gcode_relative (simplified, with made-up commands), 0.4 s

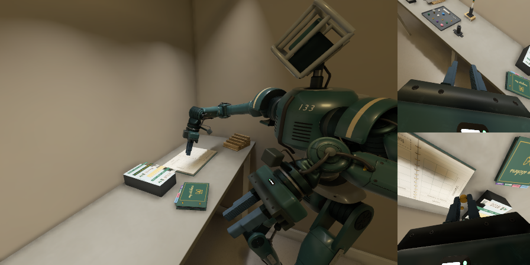R 446 -325 120, 27 -2 -96, 6 100 -1, 17. L 484 272 232, 79 -15 -60, -19 -98 1, 30. Base. Camera 610 525 510, -24 -92 -31, -96 27 -5

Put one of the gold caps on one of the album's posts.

T1 G91 G1 X2.6 Y95.6 Z4.3 A0.2 B-0.2 C16.1 S0.2
